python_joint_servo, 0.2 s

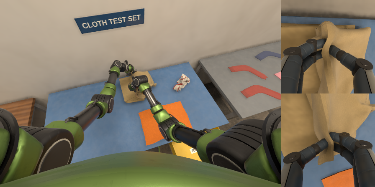R joints -27 15 84 23 -75 98, 573 34 938, 36 -15 -92, 17 -96 22, 0, tips 0 -7 142, 12 9 145, -12 10 146. L joints -4 33 50 54 -60 80, 748 82 938, 36 -15 -92, 17 -96 22, 0, tips 0 8 142, 12 -9 145, -12 -10 145. Torso joints 758. Base. Head 0 62. Camera 100 1 1744, 47 0 -88, 0 -100 0
right.servo_j([-0.478, 0.253, 1.468, 0.396, -1.316, 1.703])
right.gripper.move(0.000)
right.move_thumb(0.000, -0.007, 0.142)
right.move_index(0.012, 0.009, 0.145)
right.move_middle(-0.012, 0.010, 0.146)
left.servo_j([-0.065, 0.584, 0.868, 0.950, -1.053, 1.390])
left.gripper.move(0.000)
left.move_thumb(0.000, 0.008, 0.142)
left.move_index(0.012, -0.009, 0.145)
left.move_middle(-0.012, -0.010, 0.145)
torso.move(0.758)
base.move(0.000, 0.000, 0.000)
head.move(-0.001, 1.081)

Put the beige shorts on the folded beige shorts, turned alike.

right.servo_j([-0.525, 0.265, 1.419, 0.351, -1.267, 1.741])
right.move_thumb(0.000, 0.014, 0.129)
right.move_index(0.012, -0.011, 0.135)
right.move_middle(-0.012, -0.011, 0.135)
left.servo_j([-0.029, 0.579, 0.828, 1.010, -1.064, 1.309])
left.move_thumb(0.000, -0.014, 0.130)
left.move_index(0.012, 0.010, 0.136)
left.move_middle(-0.012, 0.010, 0.135)
head.move(-0.002, 1.081)
